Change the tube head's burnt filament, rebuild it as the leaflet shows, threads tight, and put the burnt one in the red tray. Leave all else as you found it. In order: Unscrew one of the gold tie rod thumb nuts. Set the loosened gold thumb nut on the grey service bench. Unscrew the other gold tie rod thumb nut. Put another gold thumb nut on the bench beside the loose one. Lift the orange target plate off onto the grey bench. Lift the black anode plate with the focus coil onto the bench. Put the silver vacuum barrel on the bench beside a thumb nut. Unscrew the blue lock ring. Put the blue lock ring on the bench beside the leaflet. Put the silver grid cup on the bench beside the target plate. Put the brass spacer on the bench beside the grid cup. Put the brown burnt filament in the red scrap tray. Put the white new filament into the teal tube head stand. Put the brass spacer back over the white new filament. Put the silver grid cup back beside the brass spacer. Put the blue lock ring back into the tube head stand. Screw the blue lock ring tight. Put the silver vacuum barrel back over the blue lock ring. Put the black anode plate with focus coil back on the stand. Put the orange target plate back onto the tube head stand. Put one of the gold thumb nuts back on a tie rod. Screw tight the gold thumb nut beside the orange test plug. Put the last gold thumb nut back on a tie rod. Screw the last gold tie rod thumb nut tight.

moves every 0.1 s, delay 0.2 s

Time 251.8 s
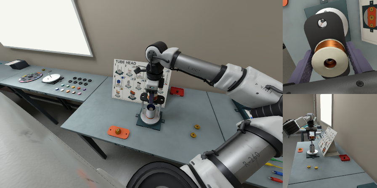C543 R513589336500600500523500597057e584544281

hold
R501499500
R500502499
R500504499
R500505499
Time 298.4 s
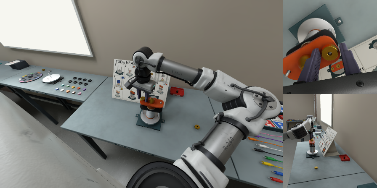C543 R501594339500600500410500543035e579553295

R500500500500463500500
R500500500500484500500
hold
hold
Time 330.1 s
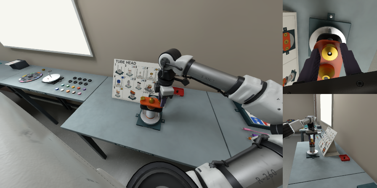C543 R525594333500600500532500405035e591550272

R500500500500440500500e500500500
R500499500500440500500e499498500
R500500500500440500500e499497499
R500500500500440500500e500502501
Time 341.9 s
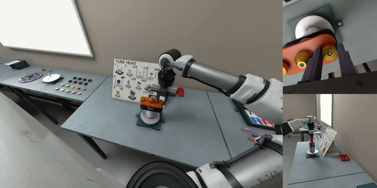C543 R525594333500600500590500457027e589546270

R500500500500522499500e500501501
R500500500500521499500e502508504
R500500500500521500500
R500500500500522500500
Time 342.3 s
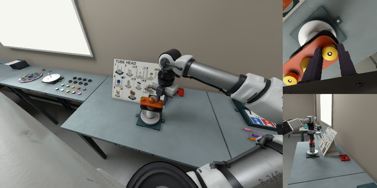C543 R525593333500600500573500432027e589545270

R500500500500522500500e498492497
R500500500500522500500e501504502
R500500500500521500500e502508504
R500500500500521500500
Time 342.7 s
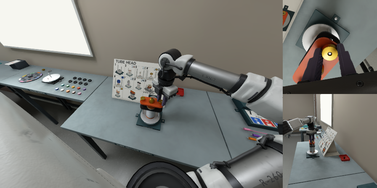C543 R525594333500600500553500415027e589543269

R500500500500522500500e499495498
R500500500500523500500e501503502
R500500500500522500500e502507503
R500500500500493500500e499497499
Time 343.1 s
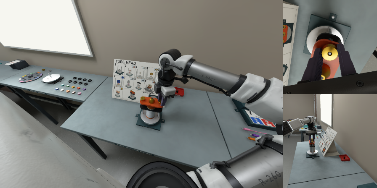C543 R525594333500600500522500402027e589545269

hold
hold
hold
hold
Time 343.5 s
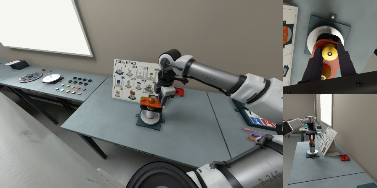C543 R525594333500600500528500404026e589544269

R500500500500501500500
R500500500500503500500
R500500500500504500500
R500500500500504500500
hold
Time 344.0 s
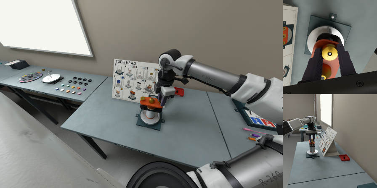C543 R525594333500600500525500403026e589544269

R500500500500501500500
hold
hold
R500500500500498500510
R500500500500494500500
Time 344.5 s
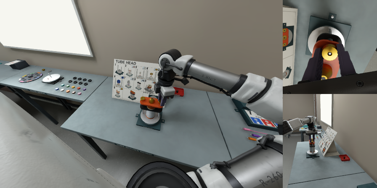C543 R525594333500600500522500403026e589544269

R500500500500481500500
R500500500500468500500
R500500500500460500500
R500500500499459500500e504520510
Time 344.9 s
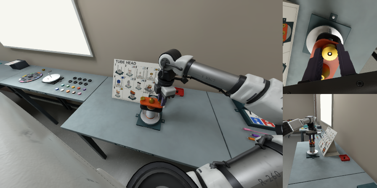C543 R525594333500600500538500408033e589545269

R500499500499459500500
R500499500500462500500e502512506
R500500500500475500500
hold
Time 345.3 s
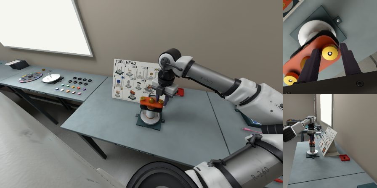C543 R525593333500600499585500448036e591553273

R500500500500498500500
hold
hold
R500500500500501500464
R500500500500503500500
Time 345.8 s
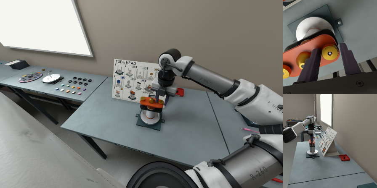C543 R525594333500600500590500456036e591554273

R500500500500505500500
R500500500500507500500
R500500500500513500500
R500500500500519500500
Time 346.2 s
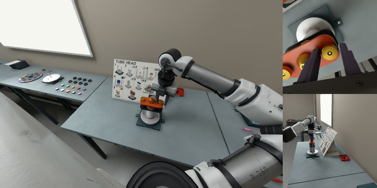C543 R525594333500600500587500451027e591553273

R500500500500522500500
R500500500500522500500
R500500500500522500500
R500500500500522500500
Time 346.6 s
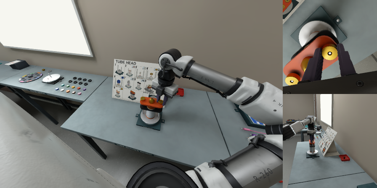C543 R525594333500600500573500432026e590550272

R500500500500517500500
R500500500500498500500
hold
hold
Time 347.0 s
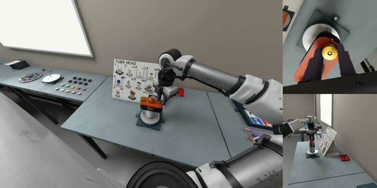C543 R525594333499600500556500417026e590546270

hold
hold
R500500500500499500524
hold
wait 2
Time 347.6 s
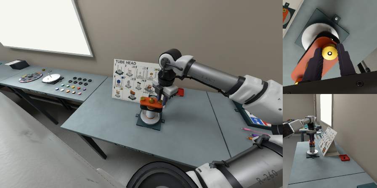C543 R525594333499600500560500420031e590547270

hold
hold
R500499500
R500491500
R501480499
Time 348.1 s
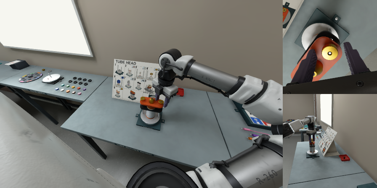C543 R525594333499600500561500420049e590547270

R504469491
R509463481
R514460472e503491472
R516461467e504494469
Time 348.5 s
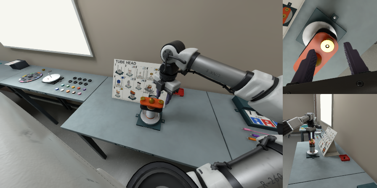C543 R527583330499600500561500421049e589543266

R515469470e504497472
R512478476
R508488484
R505494490
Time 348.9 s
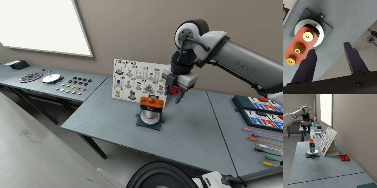C543 R533570318499600500561501421049e591541255

R502498495
hold
hold
hold
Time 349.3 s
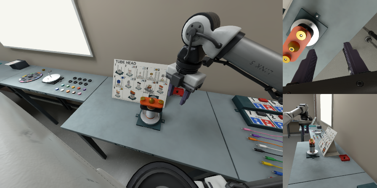C543 R534568316499600500561500421049e591541252

hold
hold
hold
hold
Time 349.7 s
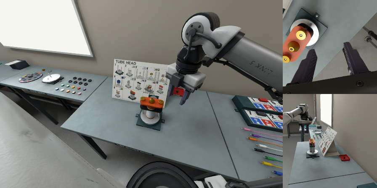C543 R534568316499600500561500421049e591541252

hold
hold
hold
hold
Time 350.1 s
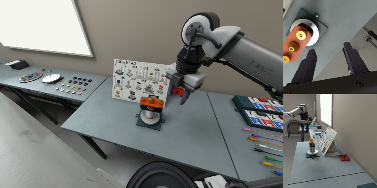C543 R534568316499600500561500421049e591541252

done
